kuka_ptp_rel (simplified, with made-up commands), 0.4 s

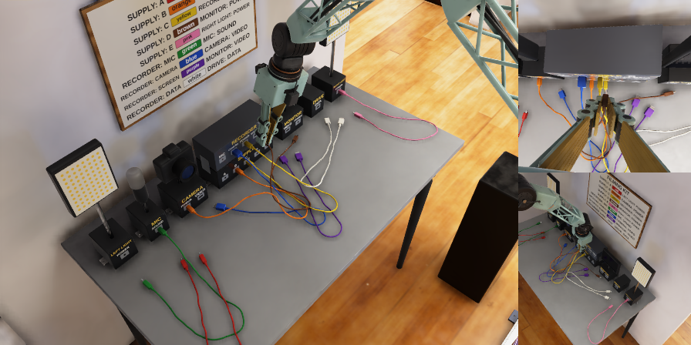R joints 5 52 87 20 34 -16, 965 -18 167, 17 18 -97, -8 -98 -19, 12. Torso joints 221. Base. Camera 211 726 1168, 49 -46 -74, -72 -69 -4

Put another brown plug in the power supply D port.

PTP_REL {A1 2.55, A2 3.50, A3 -2.44, A4 5.19, A5 0.78, A6 -10.39}
GRIP(0.0)
